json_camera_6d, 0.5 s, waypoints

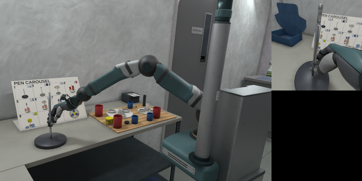R -438 163 1122, -48 86 -16, -64 -22 74, 16, tips 15 30 125, 21 62 125, 4 60 125. Camera 564, 7 -97 -24
{"arm": {"position": [-0.438, 0.163, 1.122], "rotation": [-0.601, -0.459, -0.655, -0.636, -0.221, 0.739], "gripper": 0.016, "thumb": [0.015, 0.030, 0.125], "index": [0.021, 0.062, 0.125], "middle": [0.004, 0.060, 0.125]}}

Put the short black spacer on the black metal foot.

{"arm": {"position": [-0.442, 0.228, 1.138], "rotation": [-0.601, -0.459, -0.654, -0.636, -0.222, 0.739], "gripper": 0.001, "thumb": [0.017, 0.045, 0.121], "index": [0.020, 0.052, 0.122], "middle": [0.004, 0.056, 0.123]}}
